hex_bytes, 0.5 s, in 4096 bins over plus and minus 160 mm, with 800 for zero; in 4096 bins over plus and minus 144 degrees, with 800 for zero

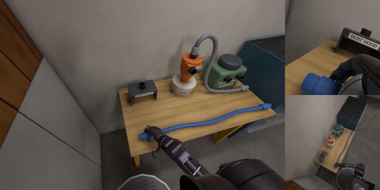R 24 651 254, -44 88 15, -24 -28 93, 32, tips 13 17 104, 17 62 105, 3 62 105, -11 57 102, -23 57 92. Base. Head -15 50. Camera 677, 0 77 64, 100 0 0

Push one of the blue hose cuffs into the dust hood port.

8EF9B05407E8730763CC88138447C68027C57E08057E97FA8077EF7FF8007F3800800800800800800
